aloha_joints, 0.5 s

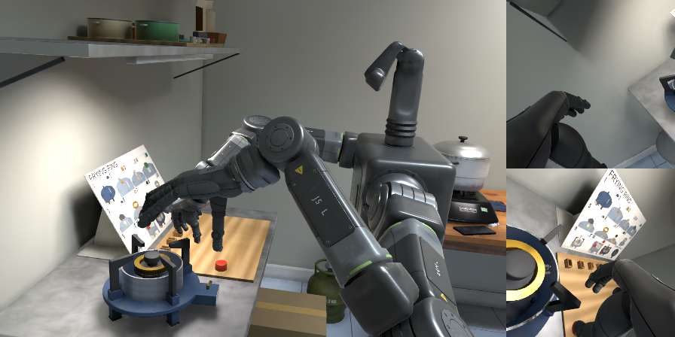R joints 96 2 -102 83 67 -110 112, 482 -28 1026, -11 -24 -96, 77 -64 7, 52, tips 15 13 125, 24 80 125, 6 80 126, -10 40 66, -22 39 59. L joints 13 81 27 133 75 -84 38, 372 364 1221, 30 0 -95, -95 0 -30, 96, tips 15 12 123, 21 -106 124, 4 -106 125, -13 -107 122, -28 -104 102. Torso joints 357. Base. Camera 182 963 1510, 13 -95 -28, -99 -16 5
[0.222, 1.413, 0.476, 2.322, 1.305, -1.460, 0.671, 1.00, 0.015, 0.012, 0.123, 0.021, -0.106, 0.124, 0.004, -0.106, 0.125, -0.013, -0.107, 0.122, -0.028, -0.104, 0.102, 1.678, 0.043, -1.783, 1.450, 1.170, -1.924, 1.955, 0.54, 0.015, 0.013, 0.125, 0.024, 0.080, 0.125, 0.006, 0.080, 0.126, -0.010, 0.040, 0.066, -0.022, 0.039, 0.059, 0.357, 0.000, 0.000, 0.000]

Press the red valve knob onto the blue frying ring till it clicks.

[0.218, 1.399, 0.479, 2.323, 1.296, -1.466, 0.664, 1.00, 0.015, 0.012, 0.123, 0.021, -0.106, 0.124, 0.004, -0.106, 0.125, -0.013, -0.107, 0.122, -0.028, -0.104, 0.102, 1.608, 0.424, -1.904, 1.999, 0.905, -1.705, 2.203, 0.54, 0.015, 0.013, 0.124, 0.024, 0.080, 0.125, 0.006, 0.080, 0.126, -0.010, 0.040, 0.066, -0.021, 0.039, 0.059, 0.359, 0.000, 0.000, 0.000]
